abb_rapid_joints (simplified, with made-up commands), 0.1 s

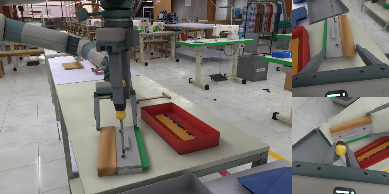R joints 112 64 -104 114 -80 91 88, 523 -381 195, 0 0 -100, 63 78 0, 31. L joints 74 15 -92 91 -78 40 -39, 544 -199 37, -15 -75 -64, -98 20 0, 111. Torso joints 707. Base. Camera 384 -969 389, 31 90 -31, 94 -33 -2
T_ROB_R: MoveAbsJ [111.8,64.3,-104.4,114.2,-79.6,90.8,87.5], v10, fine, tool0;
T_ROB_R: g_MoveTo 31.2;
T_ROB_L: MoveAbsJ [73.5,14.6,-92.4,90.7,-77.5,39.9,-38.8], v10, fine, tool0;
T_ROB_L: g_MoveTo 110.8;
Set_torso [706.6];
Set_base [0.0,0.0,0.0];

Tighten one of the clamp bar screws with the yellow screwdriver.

T_ROB_R: MoveAbsJ [110.2,64.4,-102.3,114.6,-80.2,91.3,50.6], v100, fine, tool0;
T_ROB_R: g_MoveTo 0.0;
T_ROB_L: MoveAbsJ [73.5,14.6,-92.4,90.7,-77.7,39.8,-38.6], v10, fine, tool0;
T_ROB_L: g_MoveTo 106.8;
